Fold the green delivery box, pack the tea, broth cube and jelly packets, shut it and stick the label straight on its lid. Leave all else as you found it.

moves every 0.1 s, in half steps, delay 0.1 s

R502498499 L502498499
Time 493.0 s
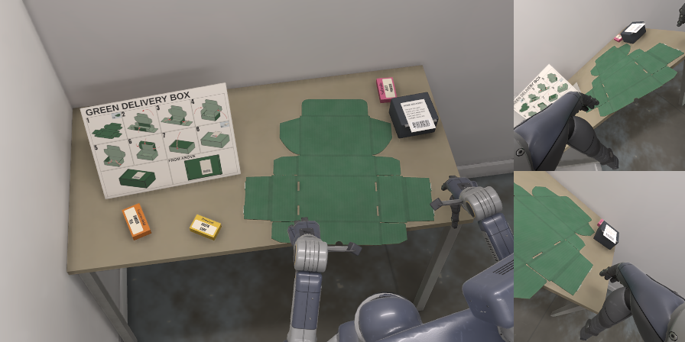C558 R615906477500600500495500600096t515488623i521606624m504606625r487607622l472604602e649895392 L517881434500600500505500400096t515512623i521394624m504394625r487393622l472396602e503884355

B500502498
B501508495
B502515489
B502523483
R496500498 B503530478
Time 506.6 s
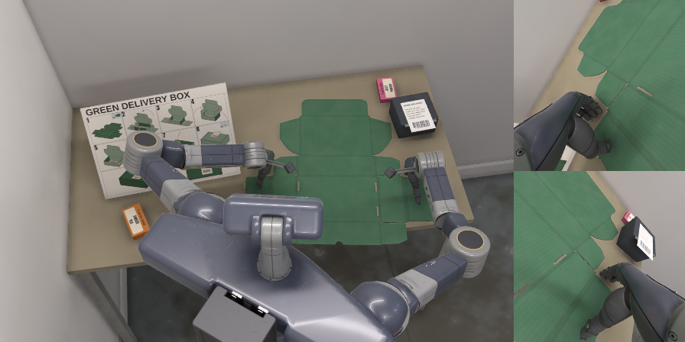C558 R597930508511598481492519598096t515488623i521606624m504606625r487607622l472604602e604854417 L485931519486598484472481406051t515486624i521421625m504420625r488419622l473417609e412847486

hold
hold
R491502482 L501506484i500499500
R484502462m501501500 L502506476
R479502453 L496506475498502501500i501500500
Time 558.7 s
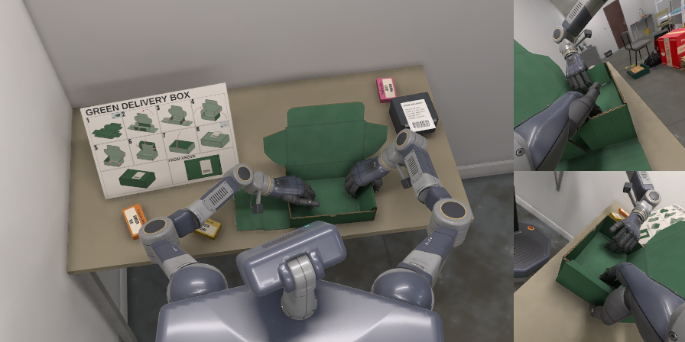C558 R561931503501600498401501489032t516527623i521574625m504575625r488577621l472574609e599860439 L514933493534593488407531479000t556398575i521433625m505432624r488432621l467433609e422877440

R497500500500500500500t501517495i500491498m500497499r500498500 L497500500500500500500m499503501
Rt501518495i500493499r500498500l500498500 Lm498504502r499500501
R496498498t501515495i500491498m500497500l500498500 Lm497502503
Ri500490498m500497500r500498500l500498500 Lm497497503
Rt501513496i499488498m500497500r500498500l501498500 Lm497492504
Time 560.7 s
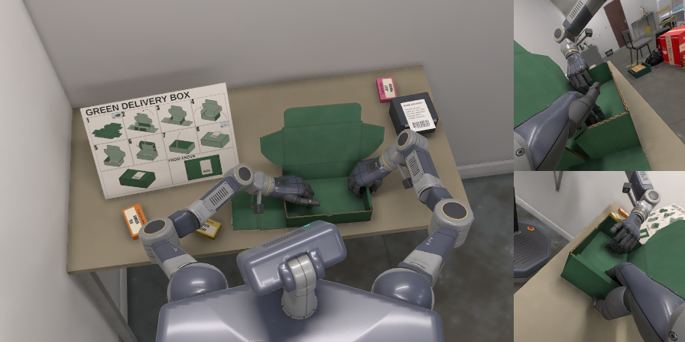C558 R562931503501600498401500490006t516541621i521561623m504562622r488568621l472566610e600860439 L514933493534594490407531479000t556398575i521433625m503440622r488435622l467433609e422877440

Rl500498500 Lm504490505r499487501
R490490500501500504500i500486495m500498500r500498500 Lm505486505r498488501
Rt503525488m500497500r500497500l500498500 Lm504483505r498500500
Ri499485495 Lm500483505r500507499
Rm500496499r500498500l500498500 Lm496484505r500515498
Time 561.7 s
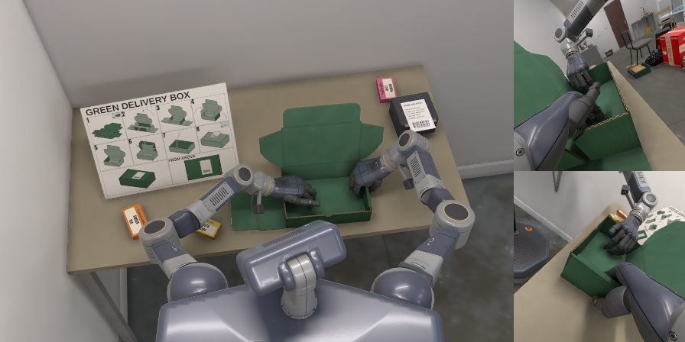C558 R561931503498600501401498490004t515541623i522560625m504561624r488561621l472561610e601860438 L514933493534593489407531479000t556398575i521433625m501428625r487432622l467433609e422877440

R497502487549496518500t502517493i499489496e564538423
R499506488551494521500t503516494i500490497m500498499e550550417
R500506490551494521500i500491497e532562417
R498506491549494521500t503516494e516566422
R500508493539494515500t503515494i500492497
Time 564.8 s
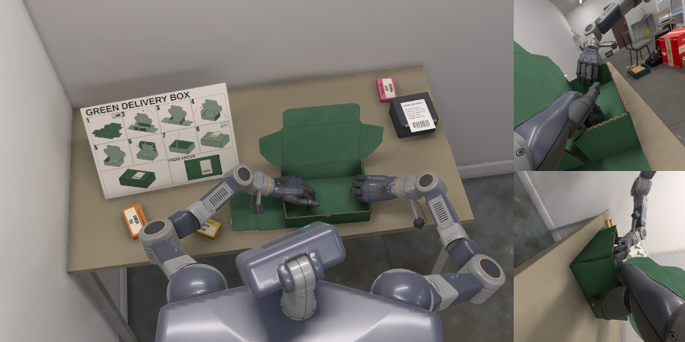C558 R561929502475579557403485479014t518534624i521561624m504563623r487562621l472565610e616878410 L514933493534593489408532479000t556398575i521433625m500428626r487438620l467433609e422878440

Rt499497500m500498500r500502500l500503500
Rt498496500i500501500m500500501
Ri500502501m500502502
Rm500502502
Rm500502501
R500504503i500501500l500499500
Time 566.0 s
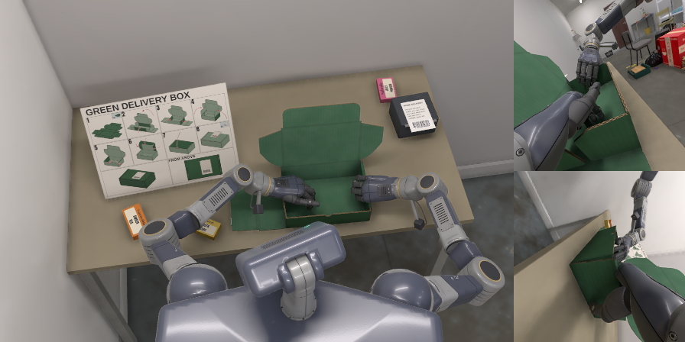C558 R560929503474577558404484478021t515529625i521564625m504564625r487564622l472567610e616879409 L514933493534593489408532479000t556398575i521433625m500428626r487438620l467433609e422877440

R500526503
R500532503502498499500
R501538502
R502544503
R502544503
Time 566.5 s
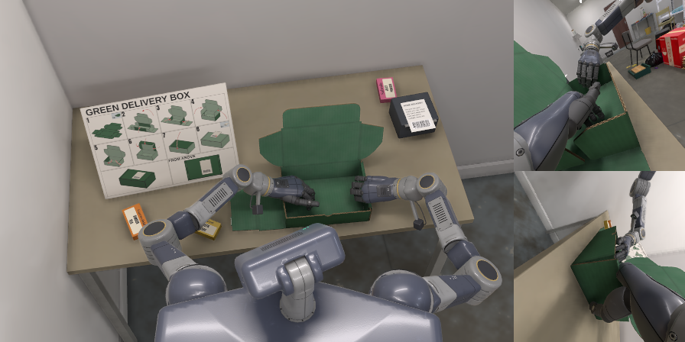C558 R560930503474579556404483479021t515529625i521564625m504564625r487564622l472567610e615879411 L513933492534593489408532479000t556398575i521433625m500426627r487438620l467433609e422877440

R504544505508498497500
hold
R502540506
hold
hold
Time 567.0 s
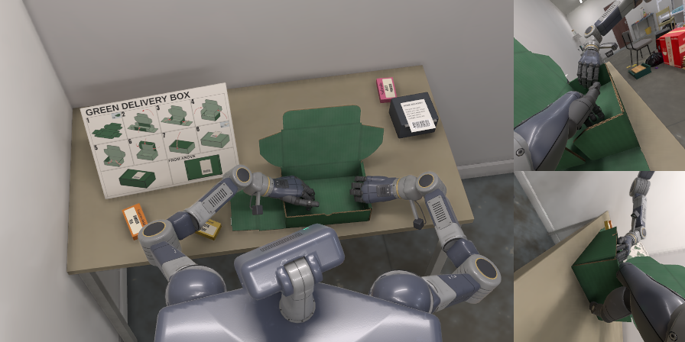C558 R560930502474580554404483479021t515529625i521564625m504564625r487564622l472567610e614879412 L513933492534593490408532479000t556398575i521433625m499426627r487438620l467433609e422878440

R504532505t500507500i500495500m500495500r500495500l500494500 L500504500t499499500i502466498m500453498r497459502l495469495
R505522506 L497476502493500508500i505429477m505406451r495421481l493448481e490468513
R505514506512500499500t500507500i500494500m500495500r500495500l500494500 L491440502501492504500i505437475m508414451l495455480e465454507
R505508504t500501499i500494500m500495500r501495500l500494500 L479416499511486504500i503464477m507469474l498479486e441444492
R503506500i500494500m500495500r500495500l500494500 L459422486513478507500i501488489m501505507r500490491l500493493e427436478
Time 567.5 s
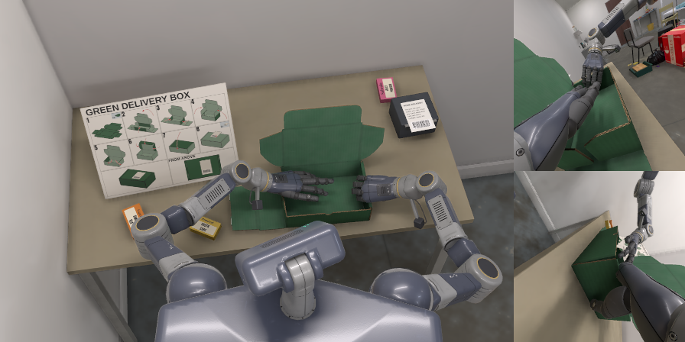C558 R561930503475579555404484478009t515534625i521558626m504558626r487558622l472559610e615879410 L510922493531595494408529474032t555397576i526363603m506337588r482361603l461382590e414869440

Ri500499500m500494500r500495500l500494499 L439436479511472511500i501494494m499507511r500494494l499495495e420422468
Rm500494500r500494500l501499499 L420458471507468515500m499502502r500496496e422410461
Rt500511497i499494498m500498499r500494500l501498499 L406478463502466519500t500500499e432396457
Rt502529489i499484494m501496496r501496498 L402488461499466518500m500501500e446384456
Rt505542478i498478489m501492494r501493497e497502500 L411490463498468517500m500501502e465388461
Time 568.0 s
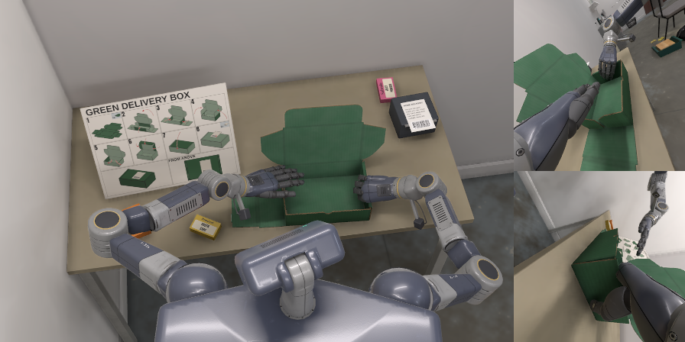C558 R560930503475578557404485478006t516533624i521554625m504554626r487553623l473555609e615879410 L490912486518598507415519451030t555396575i527357597m505345600r482355598l460377585e397849431

Rt506544475i498477488m501490494r502492496 L446494476499480511500e483432475
Ri497476488m501489494r501493497l501498499 Le499482496
Lt500499500
L503500500498500501500
Rr502492496
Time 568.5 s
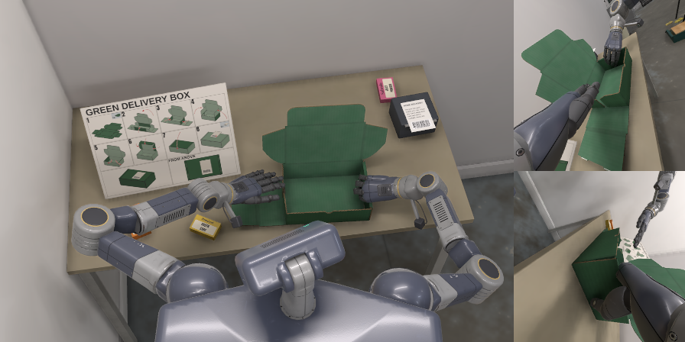C558 R561930503475578557404485478003t516535624i521554626m505553625r487553622l473555609e616878410 L480911483511599508420514441030t555396575i527357597m505346602r482355597l460377585e392833426

hold
Lt501500500
hold
Lt501500500
L502500499t499500500
Lt499500500
hold
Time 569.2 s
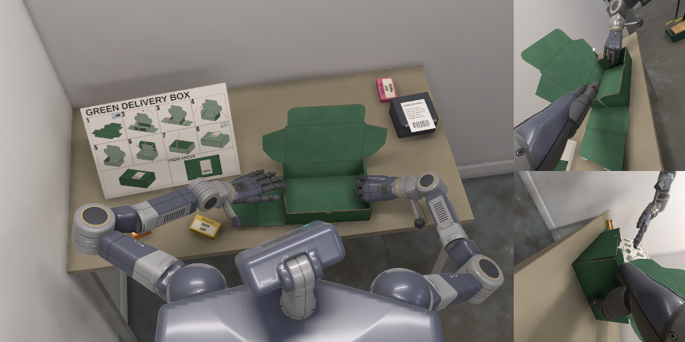C558 R561930503475578557404485478003t516535624i521554626m505553625r488553622l473555609e616878410 L480911483511599508420513441030t556396574i527357597m505346602r482355597l460377585e393833426

L502500499
hold
Rt504542476i498476487m499490495 L495506486500494500500
R499510498504500502500 L485516461498484501500e487500480
R500510500504500505500 L481524442498478501500e470548455
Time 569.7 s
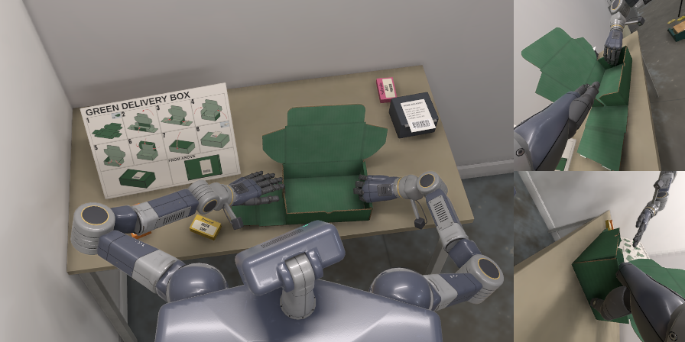C558 R561930503474578557404485478003t516535624i521553625m504553625r488553622l473555609e615878410 L478912479510599508424512437030t556396574i527357597m505346602r482355597l460377585e391832424

L478528431498474501500
R500508500504502505500 L471530426500470503500
L470532425500468503500
R500508500504500505500 L470534425500466503500
R500508500504500505500 L472536431500470503500
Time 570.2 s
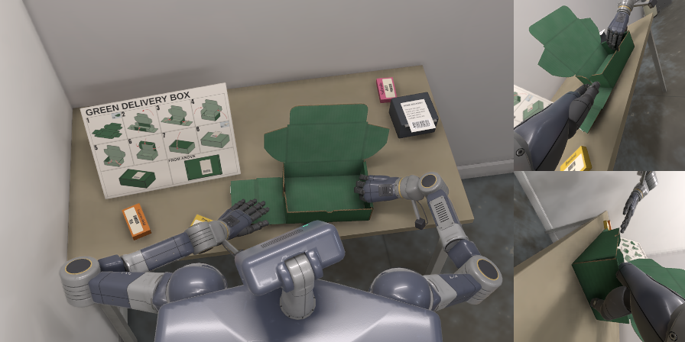C558 R561930503472578556404481478003t516535624i520553625m503553625r488553622l473555609e615879410 L470921459506599509445511417030t556396574i527357597m505346602r482355597l460377585e384860397

L475540438501474502500
R500508500504502505500 L485552461504484499500
R500508500505502506500 L495564486508494497500e519536450
R500508500 L499572498509500496500e515522476
R500508500504500505500 L500572500509500496500e514522482
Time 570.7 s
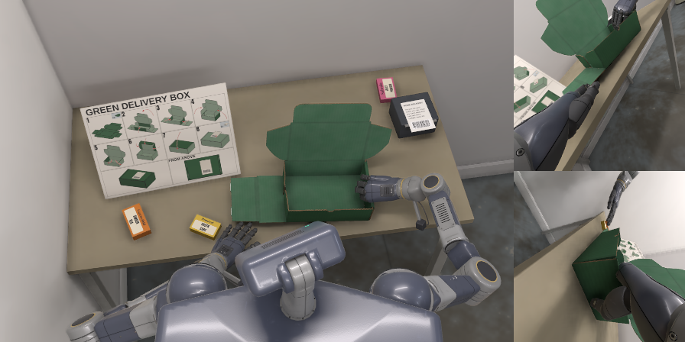C558 R561930503470577556405478478003t516535624i520553625m503553625r488553622l473555609e614880410 L467936450507599515457517411030t556396574i527357597m505346602r482355597l460377585e388874376

Rm501491496 L500550497506500498500e509516488
hold
hold
hold
hold
L500500500
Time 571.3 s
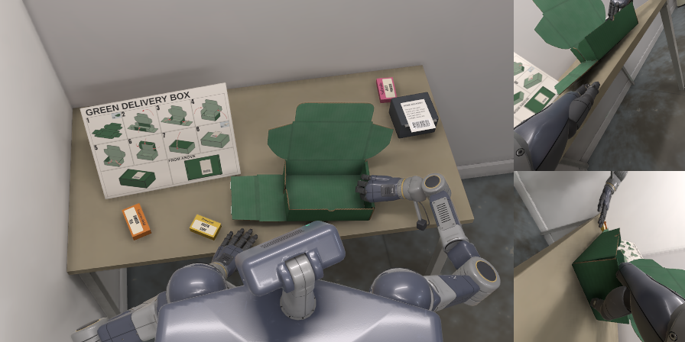C558 R561930503469577556405477478003t516535624i520553625m503553625r488553622l473555609e614880410 L467943450508598518457520412030t556396574i527357597m505346602r482355597l460377585e390876375

L502502509502500499500
L506504528506502498500
L508506544508502497500
L509508548508500497500
L511508550509500496500
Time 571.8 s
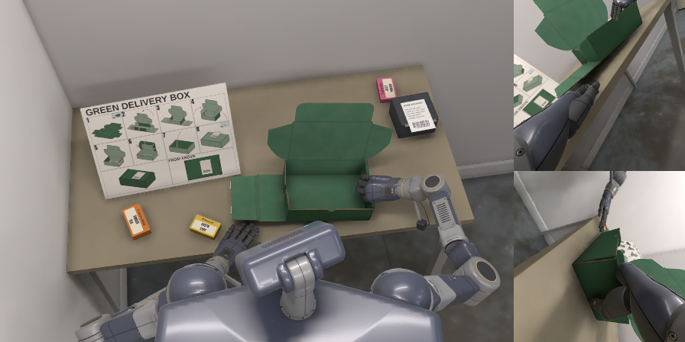C558 R561930503469577556405477478003t516535624i520553625m503553625r488553622l473555609e614880410 L469944459510597522457525413030t556396574i527357597m505346602r482355597l460377585e392880379

L511508550509500496500
L509506541508500497500
L504502522
hold
hold
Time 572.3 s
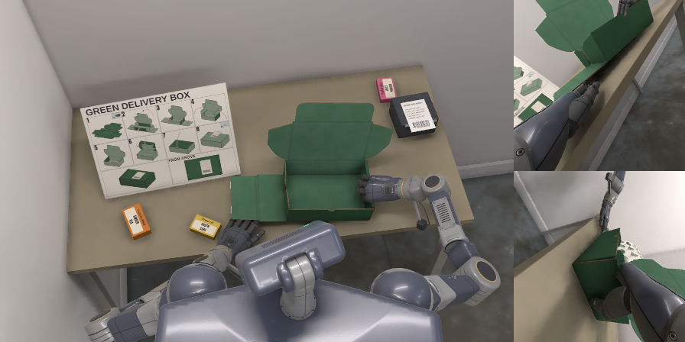C558 R561930503469577556405477478003t516535624i520553625m503553625r488553622l473555609e614880410 L471945468513595527457530414030t556396574i527357597m505346602r482355597l460377585e394884383

hold
hold
R496506501500506493500t502527488i499484493m501495497r500495497l500499500
R494502502495510484500t500505499i500497499m500499500r500499500l500499500
R494498502493510480500t500499500i501501500m500501500r500501500l500501500
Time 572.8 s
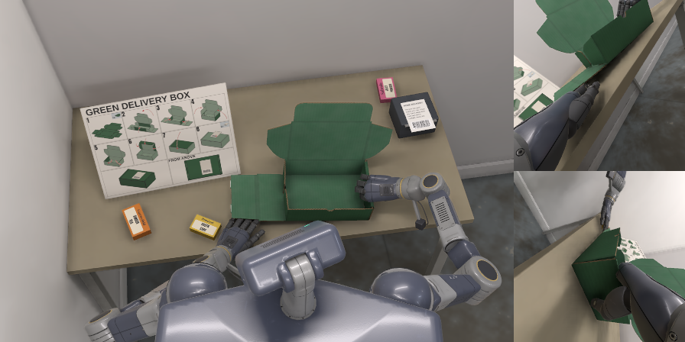C558 R561930503475580555403483481004t515535624i518554626m503554625r487553622l472554609e615878411 L471945468513595527458530414030t556396574i527357597m505346602r482355598l460377585e394884383

R496496501488510481500t501498500i501502500m500502500r500503500l500503500 Lr500500499
R494494495474510482500t501497500i500503500m500504500r500504500l500505500e510448536
R490494487461508485500t500495500i500507500m500508500r501509500l500507500e499440554 Lr500500499
R486494485455506487500t500487499i501515499m500515500r501514500l498514501e483444561 Lr500500501
R486496485452504486500t500482500i501521500m500521500r500516500l499517501e470452566 Lr500501501
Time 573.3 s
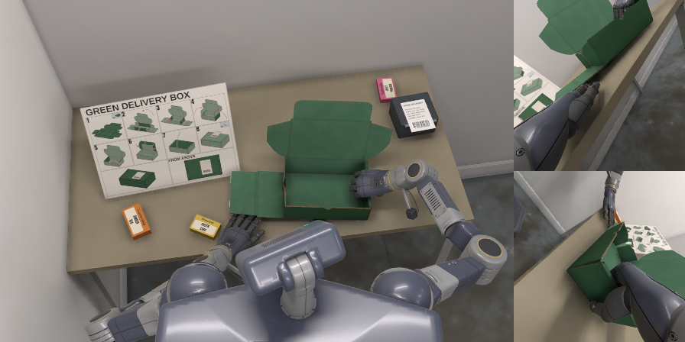C558 R560930502491593535401494491016t516529624i520560626m503560625r488560622l472561609e617868418 L471945468513595527458530414030t556396574i527357597m505346602r482355597l460377585e394884383

R488496484450504488500t500483500i501521500m501517500r500518500l501519501e460460566 Lr500500501
R487498487452506486500i501513500m501513500l501514500 Lr500499499
R489504489461506489500r500510499l501509499
R493512490474504492500 Lm500503503
R498522494486500495500 Lr500501500
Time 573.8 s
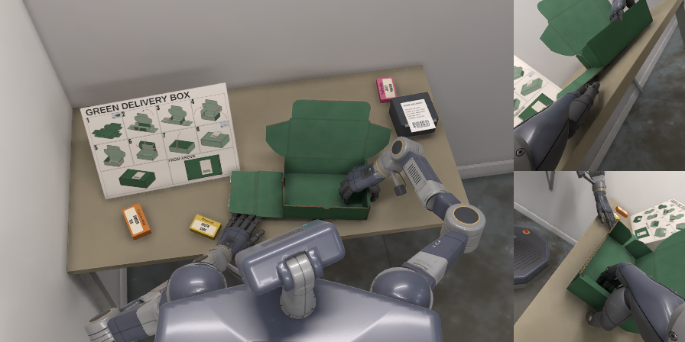C558 R557930497503600493400502497058t515510624i521584625m504583625r488582622l472585610e606859434 L471945468513595527458530414030t556396574i527357597m505347603r483357600l460377585e394884383

R501530494 Lm499502501r500501500
R502528493 Lm499497495r500501500
Li499498498m499497496r500496495
Rm501504503 Li499498498m500496495r499495493
Rm501505503 Li500500499m500496496r499494493
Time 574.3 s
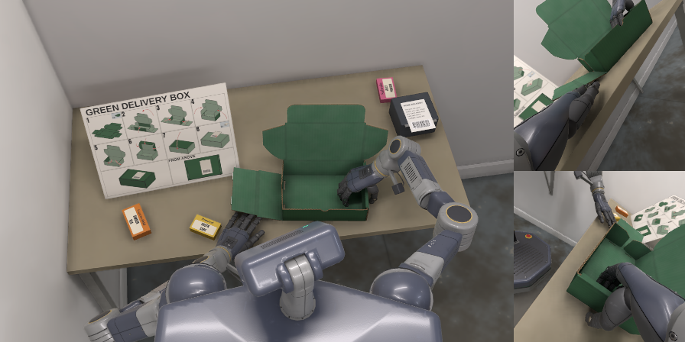C558 R556932497501600490400501497057t515510624i521583625m504580623r488584621l472586609e603860436 L471945467513595527458530414029t556396574i527356597m504348603r483359602l460377585e394884383

Lr500496495
R505524494498500494500m501507504 Lr500501500e509512483
Lm499498498r500501500e522524466
Rm501508505 Li500501501r500501500e526528462
Lr500495494e529528465
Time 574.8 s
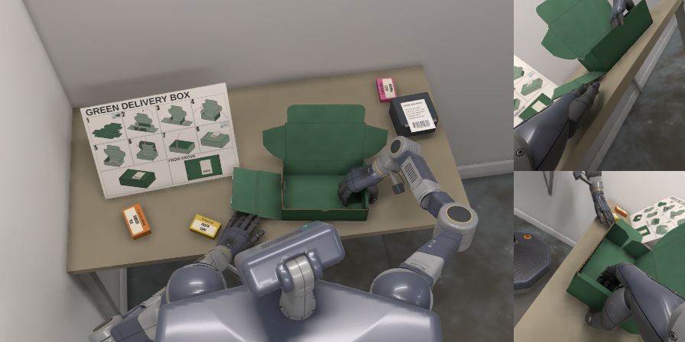C558 R556932497501600490400501497057t515510624i521583625m504581623r488584621l472586609e603860436 L471945468513595527458530414030t556396574i527357597m504346601r483360603l460377585e397887380

Ri499501501m500509505 Li500500501m500499498r500495493e532528466
Rm500510505 Li500499500r499495493e534528466
Ri500499500m500511505 Li500499499m500499498r499497496e536526468
Rm500512504 L493492508497506502500r500501500e509508498
Rm500512504 L481478525489514506500m499499499
